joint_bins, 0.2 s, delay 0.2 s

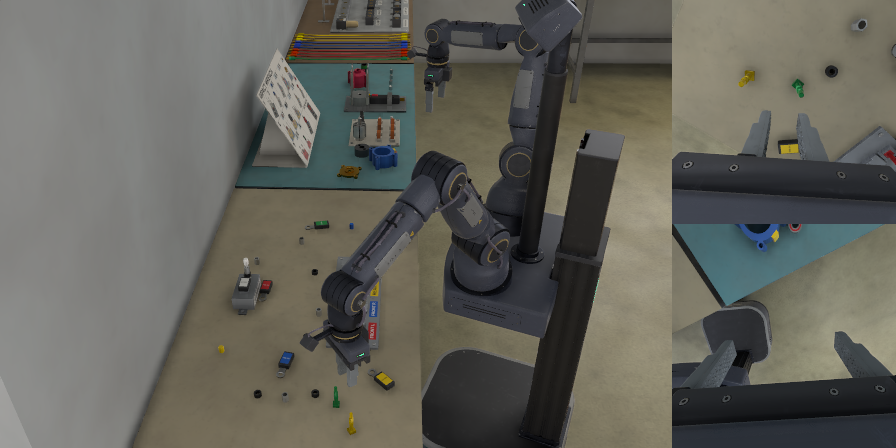R joints -12 3 -27 89 -18 83 -14, 377 -388 246, 0 0 -100, 0 -100 0, 110. L joints 61 19 -12 76 -2 67 -16, 206 672 106, 0 -1 -100, 82 -57 1, 28. Torso joints 498. Base. Camera -231 1576 1177, 37 -74 -57, -90 -43 -3

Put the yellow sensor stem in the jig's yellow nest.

128 128 128 128 128 128 128 255 134 136 127 119 134 129 131 66 128 128 128 128
